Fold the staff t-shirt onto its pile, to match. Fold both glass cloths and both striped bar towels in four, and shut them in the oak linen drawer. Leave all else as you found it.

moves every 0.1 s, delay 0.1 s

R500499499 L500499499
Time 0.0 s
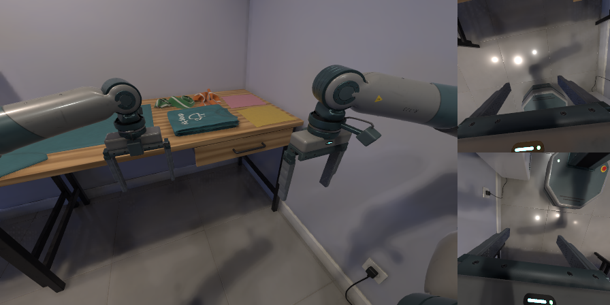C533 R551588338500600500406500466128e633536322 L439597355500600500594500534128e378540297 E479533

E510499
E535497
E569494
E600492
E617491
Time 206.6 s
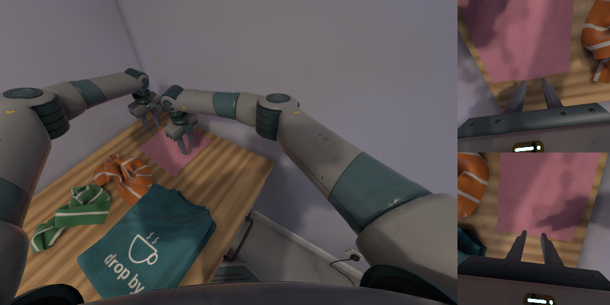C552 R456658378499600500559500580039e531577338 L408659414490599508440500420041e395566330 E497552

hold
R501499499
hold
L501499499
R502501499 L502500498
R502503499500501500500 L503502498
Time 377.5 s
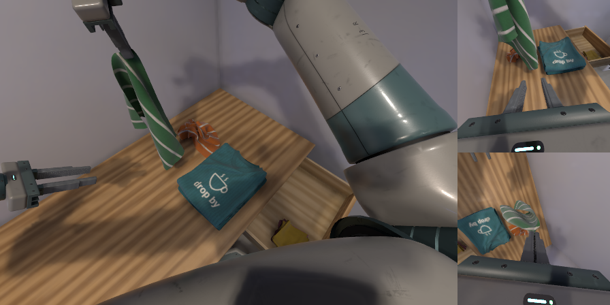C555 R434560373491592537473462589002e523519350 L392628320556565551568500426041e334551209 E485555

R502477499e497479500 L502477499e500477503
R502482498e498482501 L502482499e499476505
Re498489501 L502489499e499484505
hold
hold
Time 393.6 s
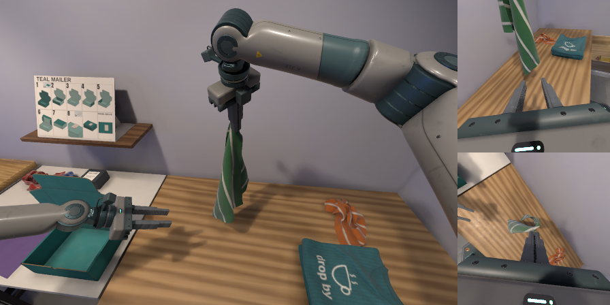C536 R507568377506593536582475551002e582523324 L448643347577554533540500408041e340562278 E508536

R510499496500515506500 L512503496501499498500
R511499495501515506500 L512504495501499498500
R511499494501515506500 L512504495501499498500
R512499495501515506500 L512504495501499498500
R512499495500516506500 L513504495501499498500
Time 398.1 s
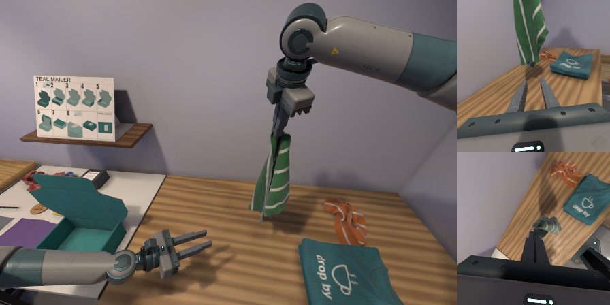C536 R536568367505595531529528409002e609523313 L482658337582532547549500413035e353598288 E508536

hold
hold
hold
hold
hold
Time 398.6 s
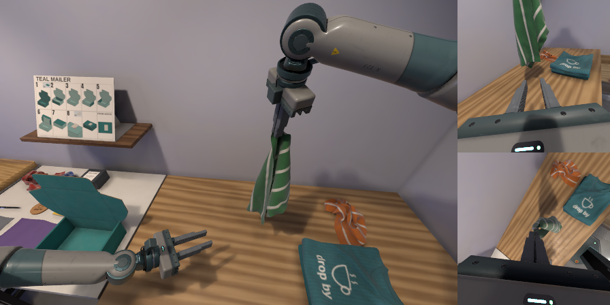C536 R536568367505595531529528409002e609523313 L482658337582532547549500413035e353598288 E508536

hold
hold
hold
hold
hold
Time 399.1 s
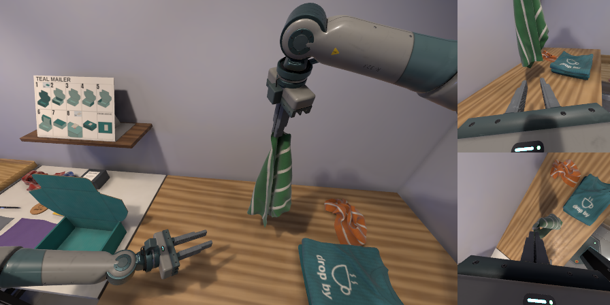C536 R536568367505595531529528409002e609523313 L482658337582532547549500413035e353598288 E508536

hold
hold
hold
hold
hold
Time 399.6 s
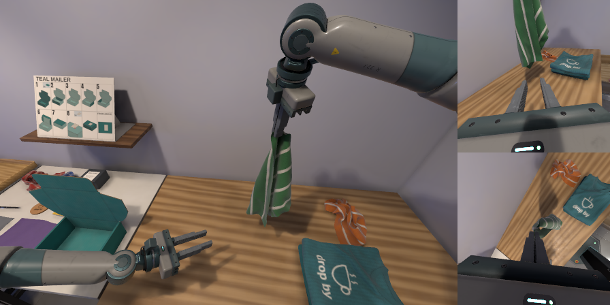C536 R536568367505595531529528409002e609523313 L482658337582532547549500413035e353598288 E508536

hold
hold
hold
hold
hold
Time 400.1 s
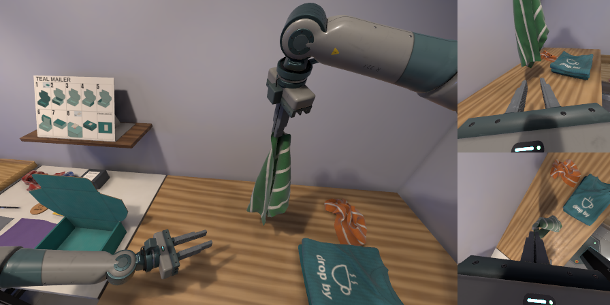C536 R536568367505595531529528409002e609523313 L482658337582532547549500413035e353598288 E508536

hold
hold
hold
hold
hold
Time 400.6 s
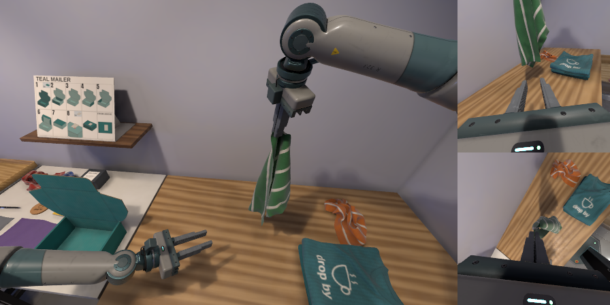C536 R536568367505595531529528409002e609523313 L482658337582532547549500413035e353598288 E508536

L505499498501499500500
L510499497501497499500
L518499497501494499500
L523500497501492499500
L528500498501490499500
L530501499502490499500
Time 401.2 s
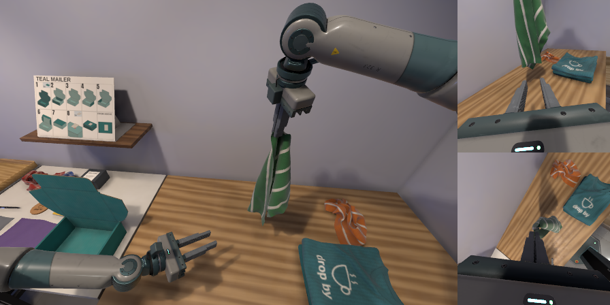C536 R536568367505595531529528409002e609523313 L488658336579530553556500417035e359605292 E508536

L531501500502489499500
L531502501502489499500
L530502501501488499500
L529502503501488499500
L529501504502488499500
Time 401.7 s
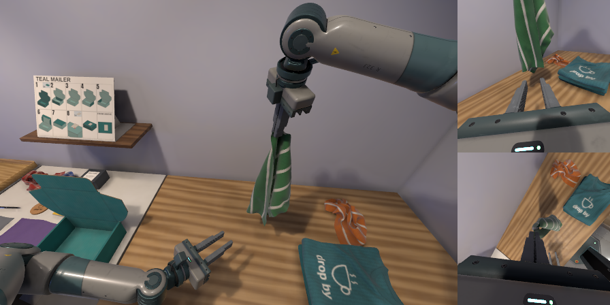C536 R536568367505595531529528409002e609523313 L501659337570527566569501427035e374621297 E508536

R501499498 L529501505502489498500
L528502506502489498500
L527502507502489498500
L526503507502488499500
L526502507502488499500
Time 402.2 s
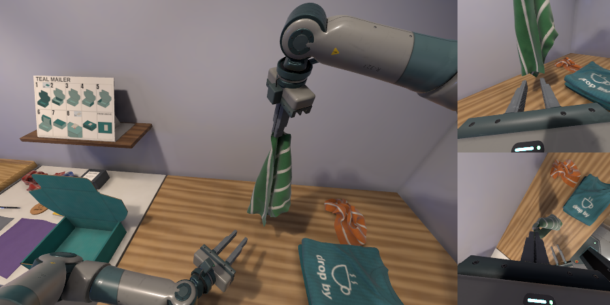C536 R536568367505595531529528409002e609523313 L514660340558524578580500440035e393635297 E508536

L526502508502489499500
L525503509502490499500
L525503511502491499500
L525504513502491499500
L523505516502492499500
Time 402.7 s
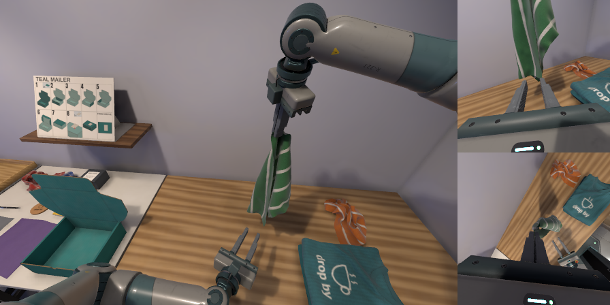C536 R536568367505595531529528409002e609523313 L525662344545520587589501454035e412645295 E508536

L520505518502492499500
L517505521
L514504521500497500500
L511504523
L509503522e510493513
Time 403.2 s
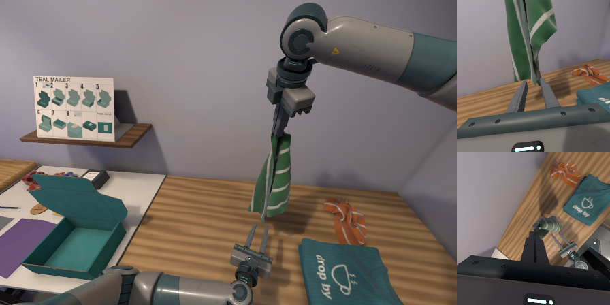C536 R536568367505595531529529409002e608523313 L533664353537518591593501462035e424647297 E508536

L505503518e506493512
L503502513
hold
hold
L500499499
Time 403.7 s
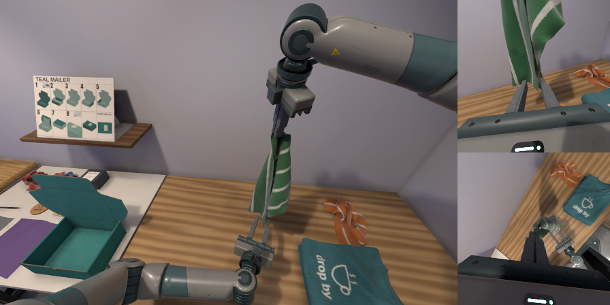C536 R536568367505595531529528409002e609524313 L536666360537518591593501462035e426645299 E508536

hold
hold
hold
hold
L498499500
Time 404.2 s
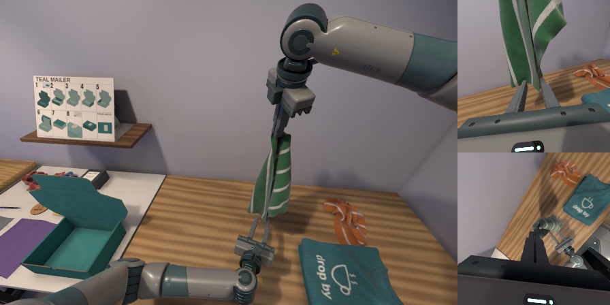C536 R536568367505595531529529409002e609523313 L536666360537518591593501462035e426645299 E508536

hold
hold
hold
hold
L500498499500500500492
L500498498500500500483
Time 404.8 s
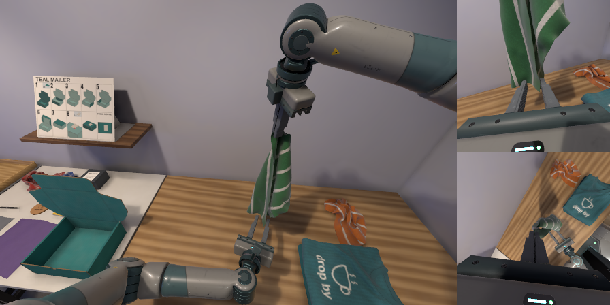C536 R536568367505595531529529409002e609523313 L535666360537518591592501462035e426645300 E508536

L501498498
L502498498500500500492
hold
L502499498500500500491
hold
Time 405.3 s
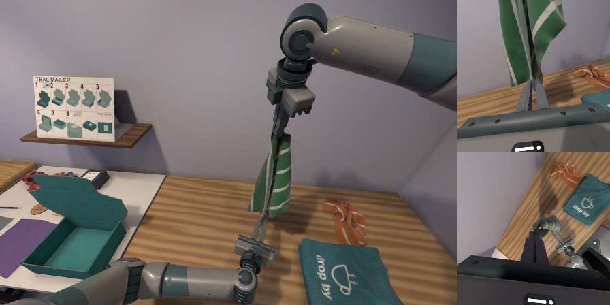C536 R536568367505595531529529409002e609523313 L536665360537519591592501462002e427645300 E508536

L502499498
hold
L500498499
hold
hold
hold
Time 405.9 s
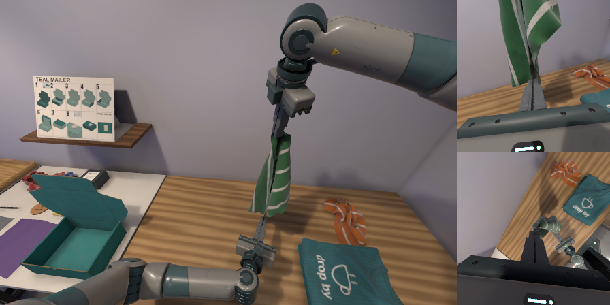C536 R536568367505595531529529409002e609523313 L537665360537519591592501462002e427646300 E508536

hold
hold
hold
hold
hold
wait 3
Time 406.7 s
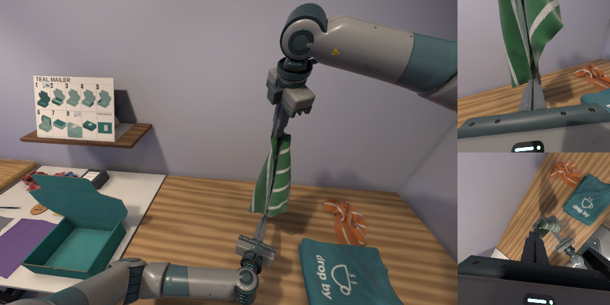C536 R536568367505595531529529409002e609523313 L537665360537519591592501462002e427646300 E508536

hold
hold
L496498497500502500500
R500499498500499499500 L491498494500505500500
R500500497500498499500 L482497491500509500500
R499500496500497499500 L475496489501513499500
